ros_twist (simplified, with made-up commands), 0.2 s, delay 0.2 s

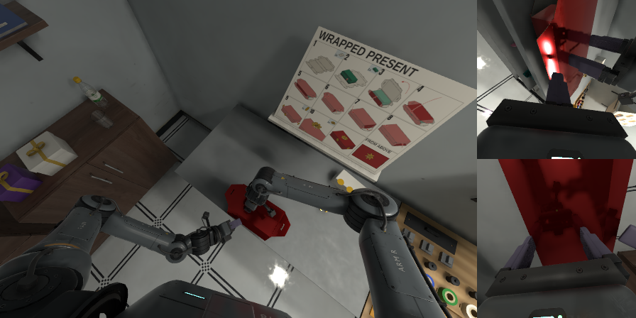R 345 -30 66, 1 0 -100, -93 36 0, 89. L 234 20 75, 50 -58 -64, 42 -49 76, 0. Base. Camera 216 14 890, 37 9 -92, 24 -97 0

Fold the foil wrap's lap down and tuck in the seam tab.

right_twist: {linear: {x: 0.000, y: 0.000, z: 0.000}, angular: {x: 0.00, y: 0.00, z: 0.00}}
right_gripper: {position: 0.089}
left_twist: {linear: {x: 0.011, y: -0.004, z: -0.054}, angular: {x: -0.07, y: -0.06, z: 0.00}}
left_gripper: {position: 0.000}
cmd_vel: {linear: {x: 0.000, y: 0.000}, angular: {z: 0.00}}
